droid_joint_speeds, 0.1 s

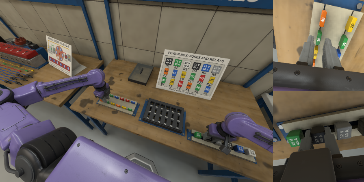R joints 120 71 44 126 -68 -83 74, 399 -285 44, 0 0 -100, 4 -100 0, 27. L joints 139 89 32 125 -65 -98 -22, 389 367 67, 0 0 -100, 100 5 0, 22. Torso joints 733. Base. Head 22 51. Camera 121 29 623, 58 24 -78, 38 -92 0

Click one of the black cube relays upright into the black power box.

[0.41, -0.27, 0.11, 0.05, 0.60, -0.30, 0.70, 1.00, 0.00, 0.00, 0.00, -0.01, 0.00, 0.01, -0.01, 0.77, 0.000, 0.000, 0.000, 0.00, 0.00, 0.00]
